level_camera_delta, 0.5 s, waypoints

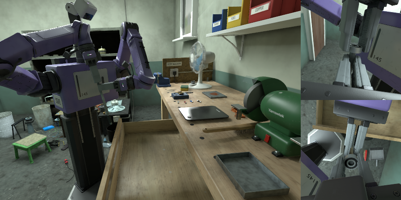R -249 115 709, 20 98 -3, 40 -11 -91, 29. L -234 151 708, -99 10 -5, -4 4 100, 10. Camera 501, -1 30 95, 100 4 0

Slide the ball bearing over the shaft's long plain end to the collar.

R502512500500500501471 L498494501499501503490
